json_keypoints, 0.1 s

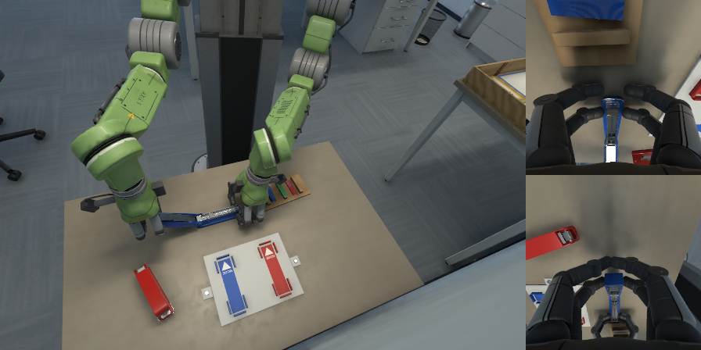R 487 -253 82, -1 2 -100, -97 -24 0, 0, tips 19 -8 140, 18 3 138, -18 19 145, -18 -18 145. L 437 -43 5, 6 -22 -97, 97 24 1, 23, tips 18 20 130, 18 -19 130, -18 -20 131, -18 20 131. Base. Camera 782 -106 669, -56 17 -81, 15 98 11
{"right": {"points": [487.6, -256.2, 201.9, 496.7, -250.8, 82.0, 477.3, -255.6, 82.0], "thumb": [18.7, -8.0, 140.2], "index": [18.4, 2.5, 138.3], "middle": [-18.4, 19.1, 145.1], "ring": [-18.4, -18.3, 145.1]}, "left": {"points": [429.7, -15.7, 121.9, 457.9, -37.5, 5.4, 416.4, -47.7, 5.1], "thumb": [18.4, 19.8, 130.2], "index": [18.4, -18.9, 130.3], "middle": [-18.4, -19.9, 130.6], "ring": [-18.4, 20.0, 130.7]}, "base": [0.0, 0.0, 0.000]}

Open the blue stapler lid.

{"right": {"points": [488.6, -263.2, 182.1, 501.5, -257.7, 62.2, 475.2, -264.1, 62.1], "thumb": [18.7, -17.0, 143.3], "index": [18.4, 13.5, 143.3], "middle": [-18.4, 10.1, 142.1], "ring": [-18.4, -9.3, 142.1]}, "left": {"points": [428.8, -15.0, 117.6, 456.4, -36.1, 0.8, 414.7, -46.4, 0.7], "index": [18.4, -19.2, 130.4], "middle": [-18.4, -21.3, 132.6], "ring": [-18.4, 20.0, 131.8]}, "base": [0.1, 0.1, 0.000]}
